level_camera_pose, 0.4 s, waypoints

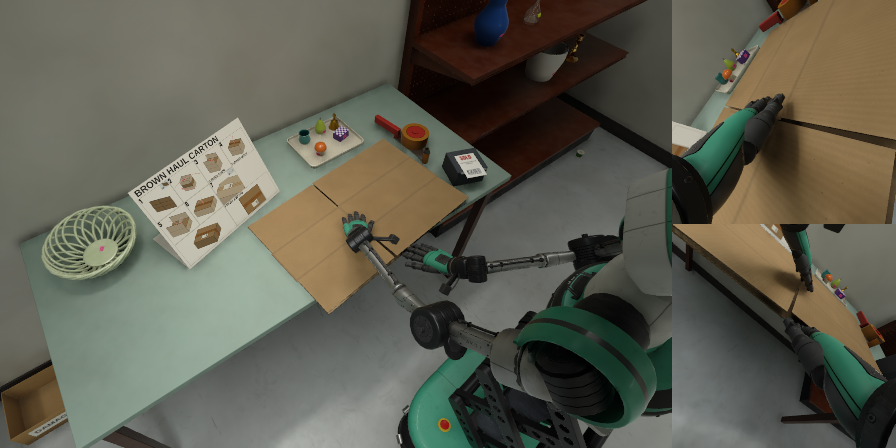R 295 1121 635, -7 99 8, -65 -10 75, 27, tips 56 104 74, 26 140 101, 4 152 104, -18 145 97, -39 122 86. L 85 1109 751, -1 100 5, 0 5 -100, 31, tips 55 -104 74, 26 -144 96, 4 -156 98, -18 -145 97, -40 -123 85. Base. Camera 1104, 0 80 60, 100 -1 0
R574780409493599508435490575027t500500500i500500500m500500500r500500500l500500500 L521777438499600505500505400031t500500500i500500500m500500500r500500500l500500500 B500500500

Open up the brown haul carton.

R568774416493600507434490575028i500502497m500503497l500501498 L522780437500600500499500400016i501503502m502510512r501503503l500499499
